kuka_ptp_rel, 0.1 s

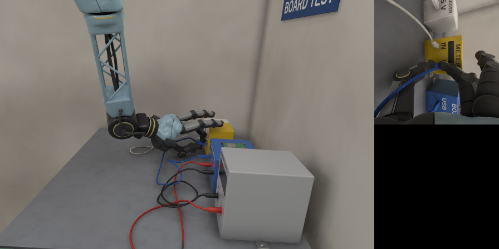R joints 21 80 25 92 -2 -57 -12, 955 -40 51, 93 -8 -35, 31 -28 91, 3, tips 0 -14 175, 30 95 176, 0 12 176, -30 95 176. Torso joints 686. Camera 413 -744 378, 55 79 -29, 83 -55 7

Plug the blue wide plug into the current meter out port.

PTP_REL {A1 0.14, A2 0.18, A3 0.18, A4 -0.21, A5 -0.25, A6 0.06, A7 0.43}
GRIP(0.0)
